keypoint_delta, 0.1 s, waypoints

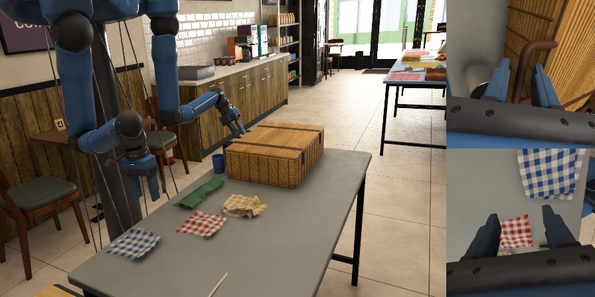R -266 467 917, 8 100 -4, -86 9 50, 61. L 46 518 1606, 46 85 -27, 74 -53 -42, 33. Base. Camera 1451, -3 34 94, 100 7 0

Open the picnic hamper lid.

R500500499500500502500500502 L502502499495504503503498497 B500499500
